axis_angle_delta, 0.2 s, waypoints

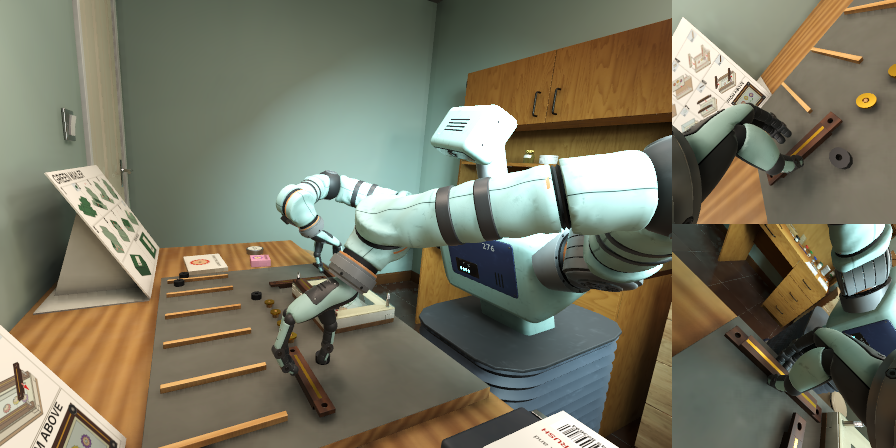R 435 -242 851, 0 0 -100, -100 0 0, 15, tips 13 25 104, 17 52 105, 3 53 105. L 638 149 874, 0 0 -100, -100 0 0, 30, tips 13 -18 105, 18 -61 106, 4 -60 105. Base. Camera 783 514 1131, -43 -88 -19, -90 43 5

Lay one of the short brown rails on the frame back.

right position: 0.0 0.0 1.0; rotation: -0.95 0.03 0.33 0.1; gripper: 0.0; thumb: 0.2 1.7 -0.6; index: 0.0 -1.2 -0.4; middle: 0.0 -0.5 -0.2
left position: 0.0 -0.1 -0.8; gripper: 3.0; thumb: 0.0 0.0 0.0; index: 0.0 0.0 0.0; middle: 0.0 -0.1 0.0
base: 0.0 0.0 0.0
